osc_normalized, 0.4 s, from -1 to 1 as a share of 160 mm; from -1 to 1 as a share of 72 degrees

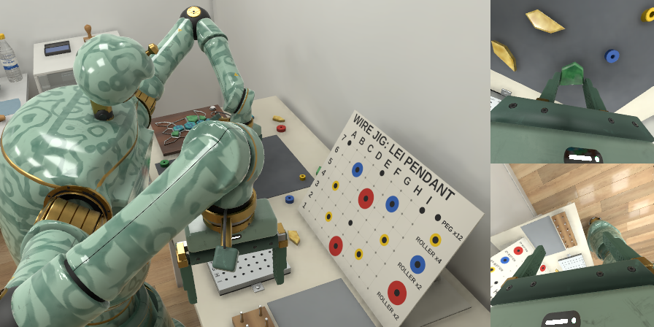R 419 -400 314, 0 1 -100, -97 -26 -1, 110. L 392 260 48, 1 -1 -100, 72 69 0, 44. Base. Camera 473 -843 812, -6 83 -56, 100 3 -5

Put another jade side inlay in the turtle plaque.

[0.000, 0.000, 0.000, 0.000, 0.000, 0.000, -1.00, -0.198, 0.352, 0.089, -0.006, 0.008, 0.345, 0.35, 0.000, 0.000, 0.000]
